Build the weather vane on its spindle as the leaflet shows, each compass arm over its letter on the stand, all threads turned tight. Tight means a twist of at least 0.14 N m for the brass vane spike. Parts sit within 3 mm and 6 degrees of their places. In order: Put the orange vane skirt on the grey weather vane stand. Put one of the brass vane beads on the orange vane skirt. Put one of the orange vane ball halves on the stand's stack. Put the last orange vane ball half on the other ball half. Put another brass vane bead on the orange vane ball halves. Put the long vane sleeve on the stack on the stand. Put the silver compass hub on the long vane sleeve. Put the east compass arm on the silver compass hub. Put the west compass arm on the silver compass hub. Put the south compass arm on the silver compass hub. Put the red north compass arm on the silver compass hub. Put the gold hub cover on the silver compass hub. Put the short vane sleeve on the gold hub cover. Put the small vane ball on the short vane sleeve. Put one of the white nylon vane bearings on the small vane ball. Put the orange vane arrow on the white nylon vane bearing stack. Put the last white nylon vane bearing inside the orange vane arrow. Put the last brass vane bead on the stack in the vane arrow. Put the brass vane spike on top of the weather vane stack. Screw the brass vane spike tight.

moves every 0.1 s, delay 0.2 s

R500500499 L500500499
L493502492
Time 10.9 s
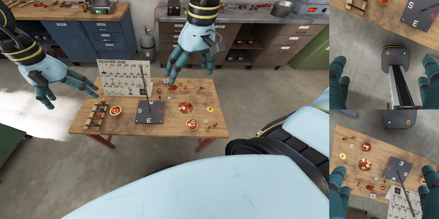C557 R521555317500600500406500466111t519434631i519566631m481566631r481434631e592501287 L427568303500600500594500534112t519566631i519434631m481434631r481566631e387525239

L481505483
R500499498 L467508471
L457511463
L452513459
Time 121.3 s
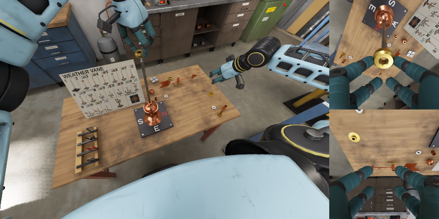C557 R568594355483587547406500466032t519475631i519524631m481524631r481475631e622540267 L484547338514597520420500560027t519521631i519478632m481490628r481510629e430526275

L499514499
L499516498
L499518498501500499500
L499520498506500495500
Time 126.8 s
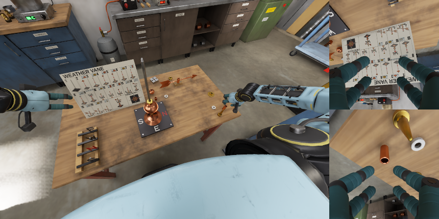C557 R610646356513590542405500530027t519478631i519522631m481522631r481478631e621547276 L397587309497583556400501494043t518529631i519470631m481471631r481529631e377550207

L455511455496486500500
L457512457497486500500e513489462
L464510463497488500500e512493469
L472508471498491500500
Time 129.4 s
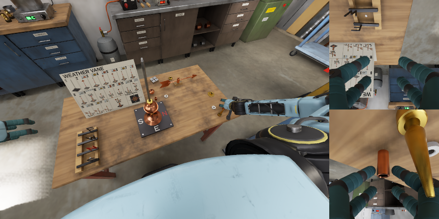C557 R610655358520574564405500530024t519480631i519520631m481520631r481480631e619553280 L371593284483587547406500466043t518529631i519470631m481471631r481529631e384543181

Rt500505500m500496500r500505500 L500500499
Rt500505500i500495500m500496500r500504500
Rt500500499i500499500m500496500r500504500
Rt500499500m500496500r500504500
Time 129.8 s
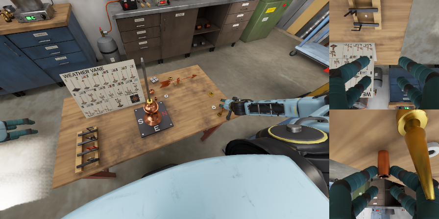C557 R610655358520574564405500530016t519484631i519516631m481517631r481483631e619554280 L371593284483587547406500466043t518529631i519470631m481471631r481529631e384543181

Rm500496500r500504500
Rt500502500i500496499m500499500r500501500
Rt500506498i500492497m500495498r500505498
hold
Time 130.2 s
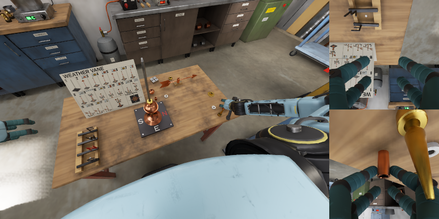C557 R610655358520574564405500530016t519483631i519516631m481513631r481487631e619554280 L371593284483587547406500466043t518529631i519470631m481471631r481529631e384543181

Rt500506498i500492497
hold
Rt500505499
hold
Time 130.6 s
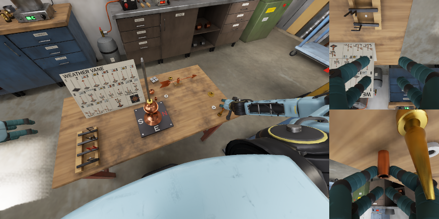C557 R610655358520574564405500530013t519485631i519514631m481509629r481491629e619554280 L371593284483587547406500466043t518529631i519470631m481471631r481529631e384543181

hold
R499486499
R497473499500499500500
R488462497500495500500
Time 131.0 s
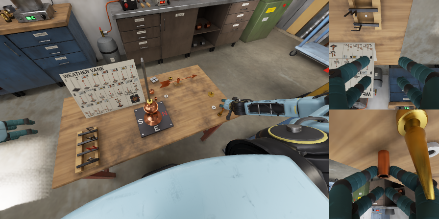C557 R610655358520574564405500530013t519485631i519514631m481508629r481492629e619554280 L371593284483587547406500466043t518529631i519470631m481471631r481529631e384543181

R478459495500491500500
R467457495500487500500
R460456494500484500500
R456456493500483500500e504483481
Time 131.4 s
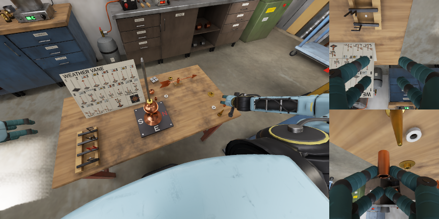C557 R605642357516574565403500524013t519485631i519514631m481508629r481492629e621547275 L371593284483587547406500466043t518529631i519470631m481471631r481529631e384543181

R454456493500482501500
R453457493500482501500
R454457492500481501500
R454456492501481500500
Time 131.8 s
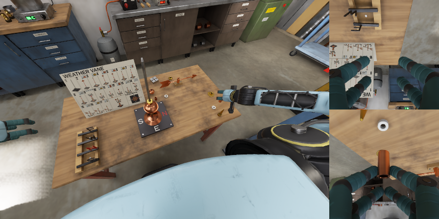C557 R589626355503575567400500503013t519485631i519514631m481508629r481492629e623540269 L371593284483587547406500466043t518529631i519470631m481471631r481529631e384543181

R454456493501482500500
R454456493500482500500
R454456492500482501500
R454456492500481501500
